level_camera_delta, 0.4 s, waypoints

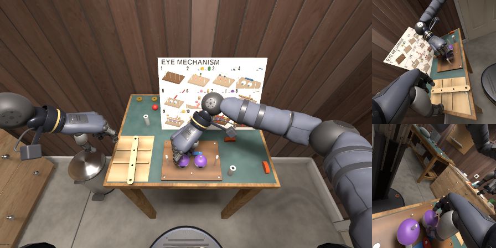R -9 545 268, -12 99 -11, -76 -16 -63, 24, tips 14 20 124, 15 74 125, 6 44 68, -10 41 60, -21 40 54. L -251 439 263, 0 100 0, -87 0 -50, 32, tips 15 -14 125, 15 -79 126, 6 -43 74, -10 -40 66, -22 -39 59. Base. Head 0 52. Camera 1472, 0 79 61, 100 0 0

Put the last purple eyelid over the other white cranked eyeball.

R500503501500500500485t500505499i501495499m500500500r500500500l501500501 L500500500500500500501t500500500i500500500r500500500l501500499 B500500500 E500500
